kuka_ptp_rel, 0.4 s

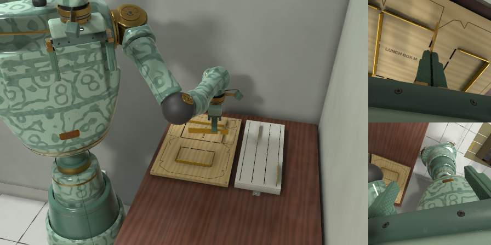R joints 135 2 -93 82 -88 116 -138, 344 55 513, 0 0 -100, 0 -100 0, 110. L joints 68 5 121 123 -22 -99 -44, 125 505 65, 1 1 -100, 89 -45 0, 1. Torso joints 430. Base. Camera 1180 -36 961, -75 30 -59, 37 93 0

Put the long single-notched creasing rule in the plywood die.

R: PTP_REL {A1 -0.01, A2 0.07, A3 0.01, A4 0.07, A5 0.00, A6 -0.01, A7 0.01}
L: PTP_REL {A1 -3.91, A2 -3.15, A3 3.81, A4 0.25, A5 5.84, A6 0.40, A7 -6.96}
L: GRIP(0.0)
